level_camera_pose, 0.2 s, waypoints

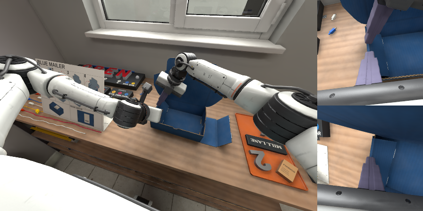R 3 409 424, -37 92 13, 87 39 -30, 0. L -20 399 363, 23 69 68, 94 0 -33, 0. Base. Camera 1276, 0 71 70, 100 0 0
R501602356463592513587539470000 L495600341523569568594500467000 B500500500

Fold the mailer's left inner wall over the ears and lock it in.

R501608356464592513587538470000 L495604340524570568594500467000
